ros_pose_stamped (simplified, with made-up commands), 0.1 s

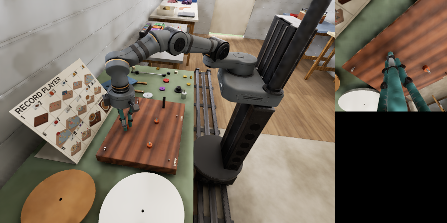R 590 367 83, 0 0 -100, 5 -100 0, 19. Base. Camera 370 890 651, 5 -75 -66, -99 -12 6
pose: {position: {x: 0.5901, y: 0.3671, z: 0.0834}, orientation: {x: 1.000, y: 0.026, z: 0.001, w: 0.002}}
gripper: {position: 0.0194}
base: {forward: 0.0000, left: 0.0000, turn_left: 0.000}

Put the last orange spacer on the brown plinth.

pose: {position: {x: 0.5911, y: 0.3669, z: 0.0714}, orientation: {x: 1.000, y: 0.026, z: 0.002, w: 0.001}}
gripper: {position: 0.0000}
